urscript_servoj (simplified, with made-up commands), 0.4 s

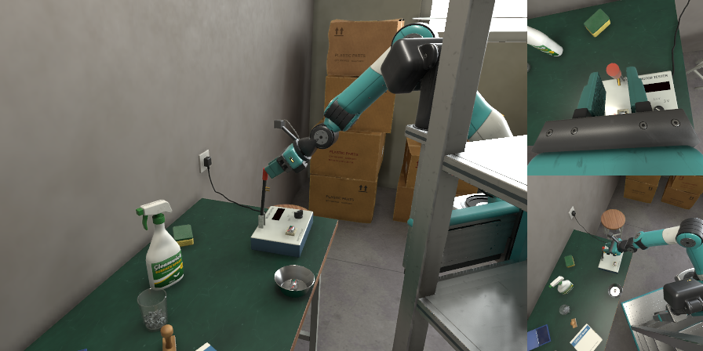R joints -45 34 113 -9 -18 -9, 610 330 943, 45 64 -62, 82 -57 0, 31. Torso joints 627. Camera -369 656 1355, 88 -27 -39, -29 -96 -1
servoj([-0.7805, 0.5915, 1.9647, -0.1487, -0.3085, -0.1575])
rq_move(170)
set_torso([0.627])

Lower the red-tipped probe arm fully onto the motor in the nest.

servoj([-0.7965, 0.6875, 1.8655, -0.1338, -0.3102, -0.1474])
